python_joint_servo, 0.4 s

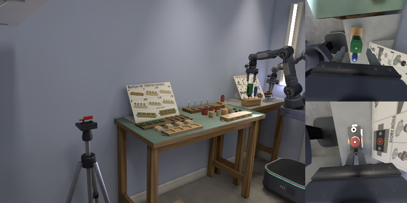R joints -4 26 10 104 -17 54 -68, 440 -125 122, 0 18 -98, 100 2 0, 12. L joints -7 9 -6 93 -19 80 -95, 417 285 254, 0 0 -100, 99 -16 0, 67. Torso joints 515. Base. Camera -902 2296 548, 81 -54 -23, -55 -84 2
right.servo_j([-0.063, 0.450, 0.174, 1.816, -0.293, 0.941, -1.185])
right.gripper.move(0.012)
left.servo_j([-0.125, 0.148, -0.106, 1.617, -0.339, 1.397, -1.651])
left.gripper.move(0.067)
torso.move(0.515)
base.move(0.000, 0.000, 0.000)

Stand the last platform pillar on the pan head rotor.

right.servo_j([-0.035, 0.450, 0.179, 1.820, -0.275, 0.930, -1.218])
right.gripper.move(0.000)
